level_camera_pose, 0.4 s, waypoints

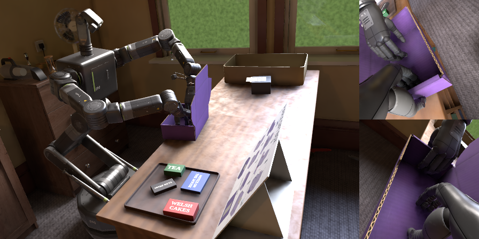R -55 649 1239, 1 100 0, 53 0 85, 47, tips 15 16 124, 21 78 125, 4 78 125, -12 78 122, -28 80 109. L -13 638 1407, 4 99 16, 22 -17 96, 20, tips 15 -41 123, 21 -74 124, 4 -77 124, -12 -78 122, -28 -75 109. Base. Camera 1446, -5 43 90, 99 12 0
R486662560501600500553500585047t500500500i500500500m500500500r500500500l500500500 L497659602504599516522483596020t500500500i500500500m500500500r500500500l500500500 B500500500

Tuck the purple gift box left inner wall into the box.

R486666560500600500553500585032t500505500i500501500 L497660601504599517522483596000t504470483i500516497m500510499r500507499l500502500 B501500500
